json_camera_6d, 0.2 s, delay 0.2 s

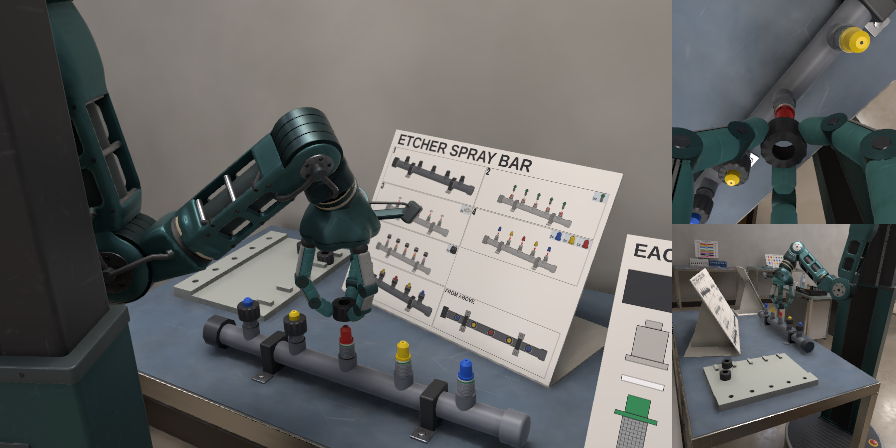R 11 104 876, 6 93 37, -41 36 -84, 25, tips 0 -21 152, 18 10 152, -18 10 152. Base. Camera 556, -6 -93 -37
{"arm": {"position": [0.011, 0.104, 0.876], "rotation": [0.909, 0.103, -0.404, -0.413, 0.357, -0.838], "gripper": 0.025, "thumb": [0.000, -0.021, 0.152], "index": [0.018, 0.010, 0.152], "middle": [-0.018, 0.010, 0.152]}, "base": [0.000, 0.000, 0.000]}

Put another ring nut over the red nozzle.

{"arm": {"position": [0.010, 0.108, 0.876], "rotation": [0.909, 0.100, -0.405, -0.413, 0.352, -0.840], "gripper": 0.011, "thumb": [0.000, -0.010, 0.147], "index": [0.004, 0.002, 0.145], "middle": [-0.005, 0.002, 0.145]}, "base": [0.000, 0.000, 0.000]}
